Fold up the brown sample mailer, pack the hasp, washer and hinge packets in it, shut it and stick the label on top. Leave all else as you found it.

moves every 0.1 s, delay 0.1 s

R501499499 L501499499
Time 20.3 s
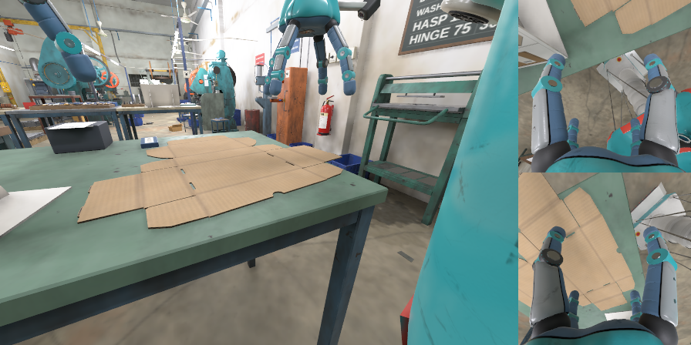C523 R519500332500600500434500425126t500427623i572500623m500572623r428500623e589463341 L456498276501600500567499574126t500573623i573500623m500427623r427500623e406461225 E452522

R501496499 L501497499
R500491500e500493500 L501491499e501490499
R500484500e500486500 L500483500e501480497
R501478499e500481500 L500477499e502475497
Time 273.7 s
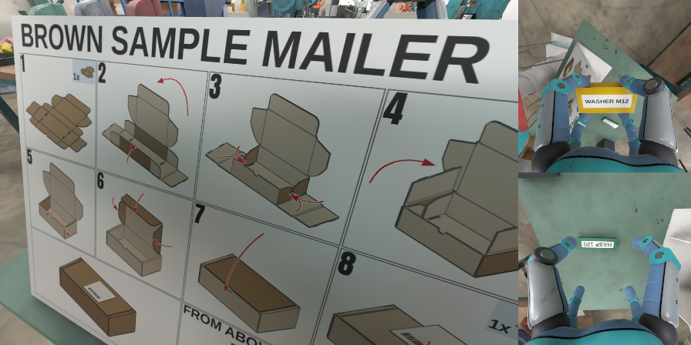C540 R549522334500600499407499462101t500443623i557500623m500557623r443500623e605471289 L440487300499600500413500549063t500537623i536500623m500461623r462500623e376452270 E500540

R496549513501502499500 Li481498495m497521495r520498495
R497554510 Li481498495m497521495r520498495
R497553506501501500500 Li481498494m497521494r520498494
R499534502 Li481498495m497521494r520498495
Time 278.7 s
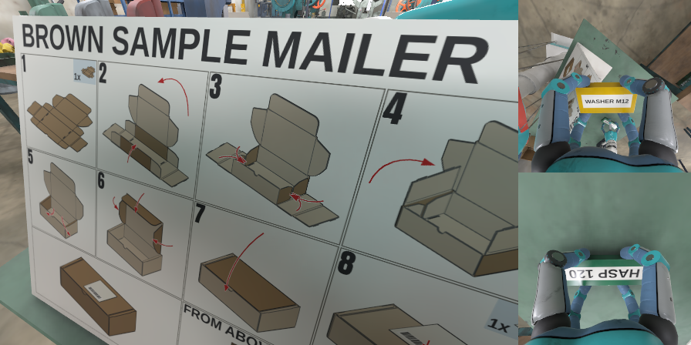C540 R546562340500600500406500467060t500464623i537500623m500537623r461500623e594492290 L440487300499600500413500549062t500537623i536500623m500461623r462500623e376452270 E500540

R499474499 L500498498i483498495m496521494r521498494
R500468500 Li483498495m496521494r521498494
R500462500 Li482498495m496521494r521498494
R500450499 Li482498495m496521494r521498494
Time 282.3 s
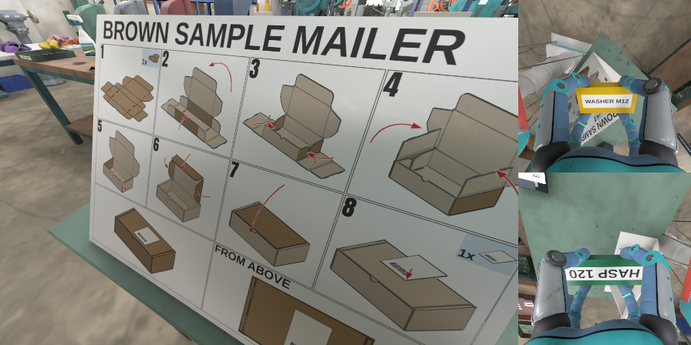C540 R561487300500600500414500449060t500464623i537500623m500537623r461500623e625449271 L440487300499600499413500549062t500537623i536500623m500461623r462500623e376451269 E500540

Ri480501495r520501495 L499498497i483498495m495521494r521498494 B456503579
R500498499i480502495r520502495 Li483498495m495521494r521498494 B453502591
Ri480502495m500480495r520502495 Li483498495m495521494r521498494 B449502600
Ri480502495r520502495 Li483498495m495521494r521498494 B447503604
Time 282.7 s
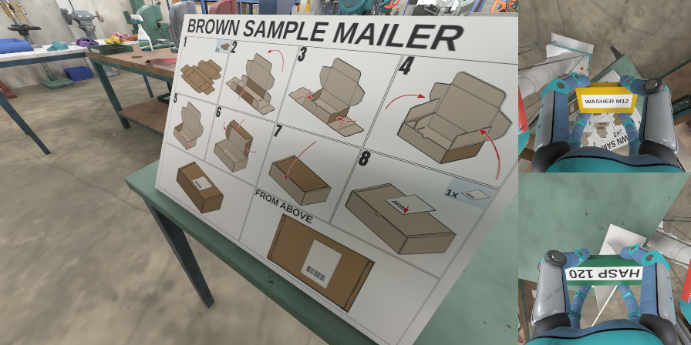C540 R561487301500600500414500449060t500464623i537500623m500537623r461500623e625449272 L439487299500600500413500549062t500537623i536500623m500461623r462500623e376452269 E500540

R500498499i480502495r520502495 L500498498i483498495m495521494r521498494 B445504607
R500498499i480502495r520502495 Li483498495m495521494r521498494 B444505609
R500498500500499500500i480502495r520502495 Li483498495m495521494r521498494 B443506611
Ri480502495r520502495 Li483498495m495521494r521498494 B443508610
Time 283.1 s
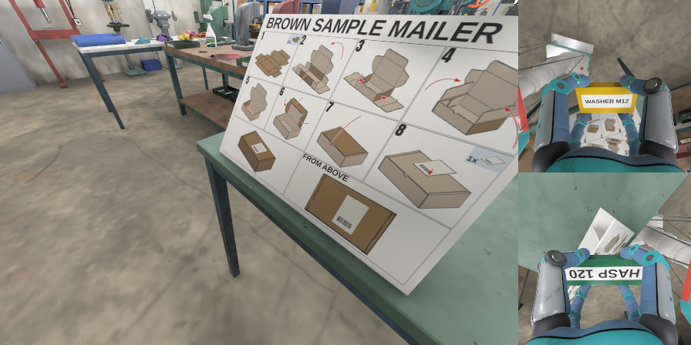C540 R561486301500600500414500449060t500464623i537500623m500537623r461500623e624449272 L439487299500600500413500549062t500537623i536500623m500461623r462500623e376452269 E500540

Ri480502495r520502495 Li483498495m495521494r521498494 B443509609
Ri480502495r520502495 Li483498495m495521494r521498494 B444511608
Ri480502495r520502495 Li483498495m495521494r521498494 B446512605
R500499500i480502495r520502495 Li483498495m495521494r521498494 B447513603
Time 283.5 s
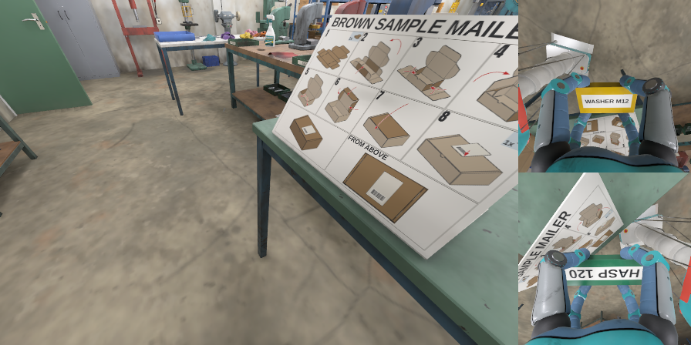C540 R561486301500600500414500449060t500464623i537500623m500537623r461500623e624449272 L439487299500600500413500549062t500537623i536500623m500461623r462500623e376452269 E500540

Ri480502495r520502495 Li483498495m495521494r521498494 B450515599
Ri480502495r520502495 Li483498495m495521494r521498494 B453517593
Ri480502495r520502495 Li483498495m495521494r521498494 B457518587
Ri480502495r520502495 Li483498495m495521494r521498494 B461520581
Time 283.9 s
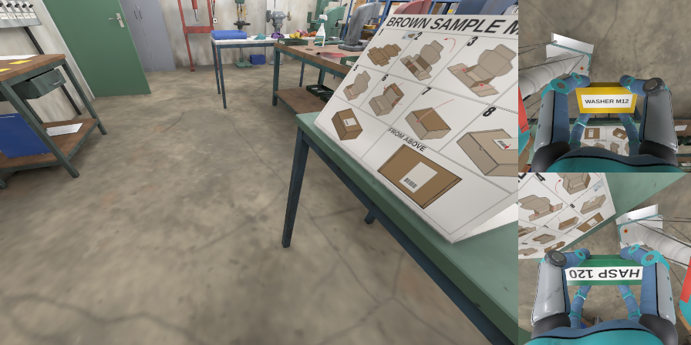C540 R561486301500600500414500449060t500464623i537500623m500537623r461500623e624449272 L439487299500600500413500549062t500537623i536500623m500461623r462500623e376452269 E500540

Ri480502495r520502495 Li483498495m495521494r521498494 B466521574
Ri480502495r520502495 Li483498495m495521494r521498494 B471522566
Ri480502495r520502495 L501499502i483498495m495521494r521498494 B476524558
R501498500i480502495r520502495 Li483498495m495521494r521498494 B482525550
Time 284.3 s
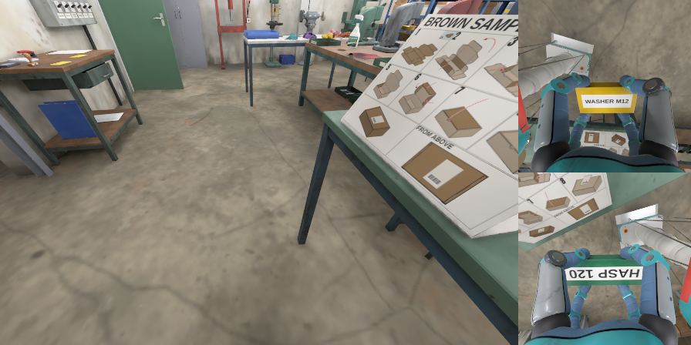C540 R561486301500600500414500449060t500464623i537500623m500537623r461500623e624449272 L439487299500600500413500549062t500537623i536500623m500461623r462500623e376452270 E500540

Ri480502495r520502495 Li483498495m495521494r521498494 B488526541
R500499500500501500500i480502495r520502495 Li483498495m495521494r521498494 B492526528
R500499500i480502495r520502495 Li483498495m495521494r521498494 B492527510
Ri480502495r520502495 L501498499i483498495m495521494r521498494 B489528496
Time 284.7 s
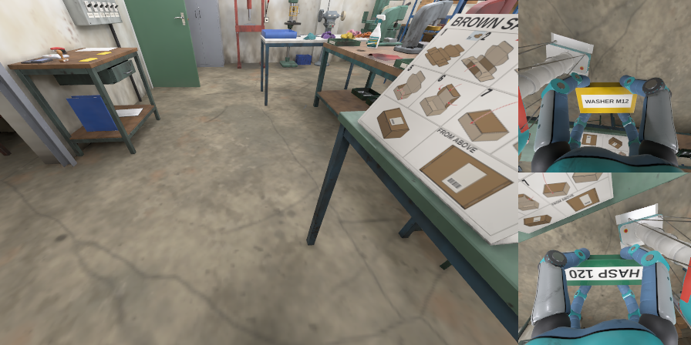C541 R561487300500600499414500449060t500464623i537500623m500537623r461500623e625449271 L439487300500600499413500549062t500537623i536500623m500461623r462500623e376451269 E500540

Ri480502495r520502495 L503497496i483498495m495521494r521498494 B485527492
Ri480502495r520502495 Li483498495m495522494r521498494 B481525493
Ri480502495r520502495 Li484498495m495522494r521498494 B477524488
Ri480502495r520502495 Li484498495m495521494r521498494 B474523481
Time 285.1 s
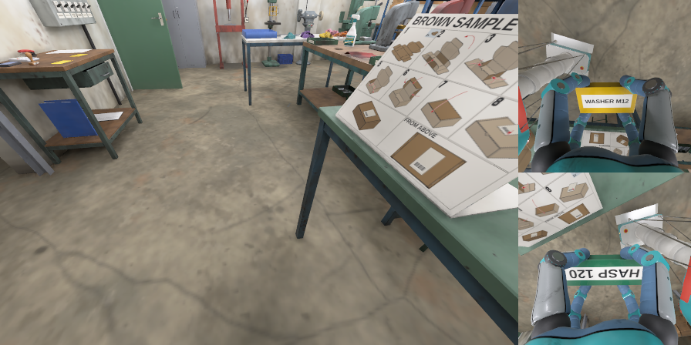C540 R561486300500600500414500449060t500464623i537500623m500537623r461500623e625449272 L440487300500600500413500549062t500537623i536500623m500461623r462500623e376452270 E500540

R502498498i480502495r520502495 Li483498495m495521494r521498494 B471521475
Ri480502495r520502495 Li483498496m495521494r521498494 B468519470
Ri480502495r520502495 L500498499i484498496m495521494r521498494 B464516464
Ri480502495r520502495 Li484498496m495521494r521498494 B461514459
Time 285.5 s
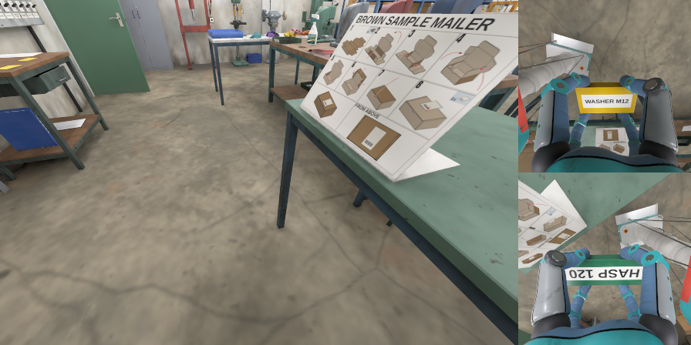C540 R561487300500600500414500449060t500464623i537500623m500537623r461500623e625449271 L440487300499600500413500549062t500537623i536500623m500461623r462500623e376452270 E500540

Ri480502495r520502495 Li483498496m495521494r521498494 B459511455
Ri480502495r520502495 L500498499i483498496m495521494r521498494 B457508451
R500498499i480502495r520502495 Li483498496m495521494r521498494 B455506445
Ri480502495r520502495 Li483498495m495521494r521498494 B454503437
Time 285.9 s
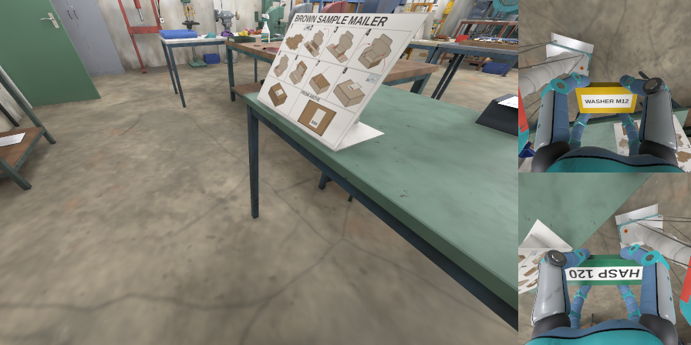C540 R561486300500600500414500449060t500464623i537500623m500537623r461500623e625449271 L440487300499600500413500549062t500537623i536500623m500461623r462500623e376452270 E500540

Ri480502495r520502495 L501498499i483498495m495521494r521498494 B454501432
Ri480502495r520502495 Li483498495m495521494r521498494 B454499422
R500498500i480502495r520503495 Li484498496m495521494r521498494 B454498412
R501498499i480503495r520503495 Li484498496m495521494r521498494 B455497407
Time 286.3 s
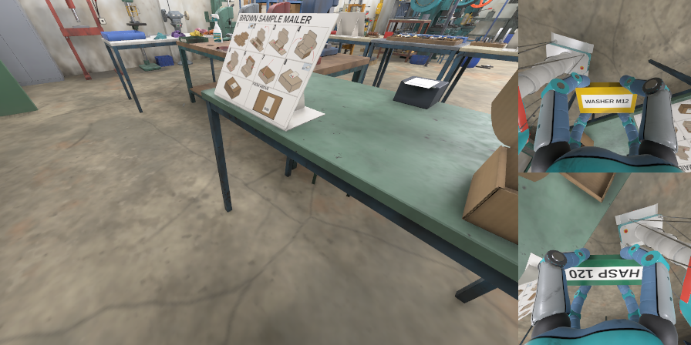C540 R562486300500600500414500449060t500464623i537500623m500537623r461500623e625449271 L440487300499600500413500549062t500537623i536500623m500461623r462500623e376452270 E500540

Ri480503495r520503495 L500499500i484498496m495521494r521498494 B454496400
Ri480503495r520503495 Li484498496m495521494r521498494 B455494397
Ri480503495r520503495 Li484498496m495521494r521498494 B456493394
Ri480503495r520503495 L501499501500501500500i484498496m495521494r521498494 B457492392
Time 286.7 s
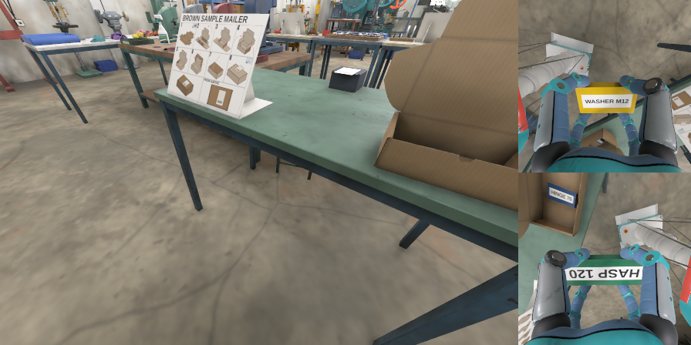C540 R562486300500600500414500449060t500464623i537500623m500537623r461500623e625449271 L440487300499600500413500549062t500537623i536500623m500461623r462500623e376452270 E500540

Ri480503495r520503495 Li484498496m495521494r521498494 B457491393
Ri480503495r520503495 Li484498496m495521494r521498494 B459489398
Ri480503495r520503495 Li484498496m495521494r521498494 B461487402
Ri480503495r520503495 Li484498496m495521494r521498494 B463485405
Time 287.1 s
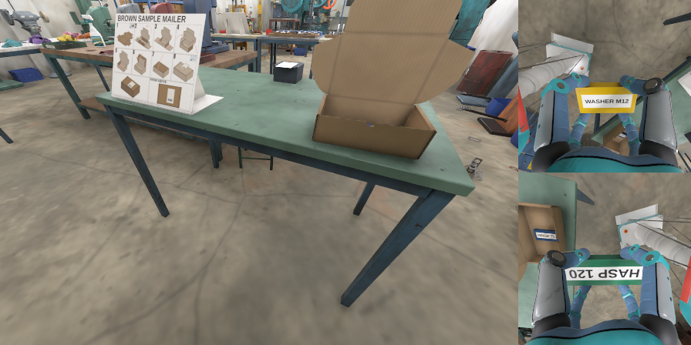C540 R562486300500600500414500449060t500464623i537500623m500537623r461500623e625449271 L441487300499600500413500550062t500537623i536500623m500461623r462500623e377452271 E500540

Ri480503495r520503495 Li484498496m495521494r521498494 B465484410
Ri480503495r520503495 Li484498496m495521494r521498494 B467482417
Ri480503495r520503495 Li484498496m495521494r521498494 B470480423
Ri480503495r520503495 L499499499i484498496m495521494r521498494 B473479429
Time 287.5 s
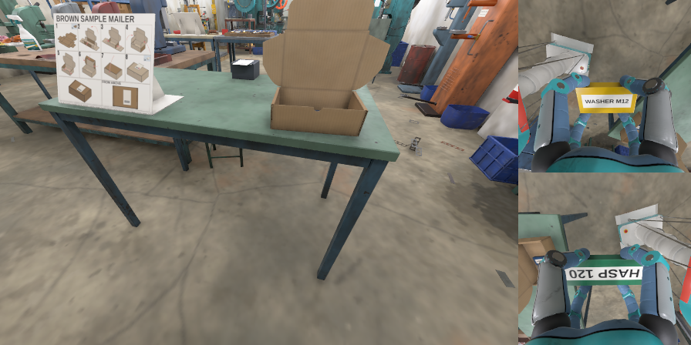C540 R562486300500600500414500449060t500464623i537500623m500537623r461500623e625449271 L441487300499600500413500550062t500537623i536500623m500461623r462500623e377452271 E500540

Ri480503495r520503495 Li484498496m495521494r521498494 B477478435
Ri480503495r520503495 Li484498496m495521494r521498494 B480477442
Ri480503495r520503495 L499498500500499500500i484498496m495521494r521498494 B484476450
R499498500i480503495r520503495 Li484498496m495521494r521498494 B487475457
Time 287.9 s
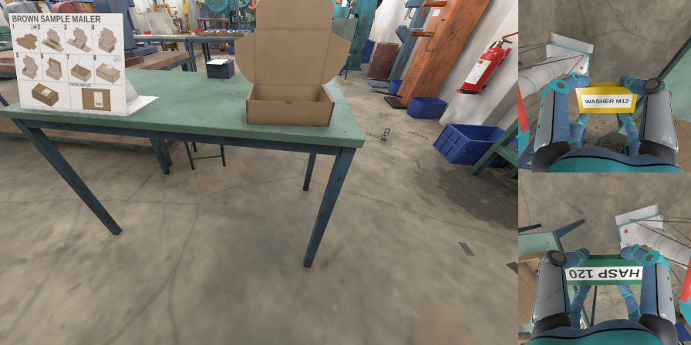C540 R562486300500600500414500449060t500464623i537500623m500537623r461500623e625449271 L440487300499600500413500550062t500537623i536500623m500461623r462500623e377452270 E500540

Ri480503495r520503495 Li484498496m495521494r521498494 B492474469
Ri480503495r520503495 Li484498496m495521494r521498494 B499473479
Ri480503495r520503495 Li484498496m495521494r521498494 B511472494
R500500502i480503495r520503495 Li484498496m495521494r521498494 B524472515
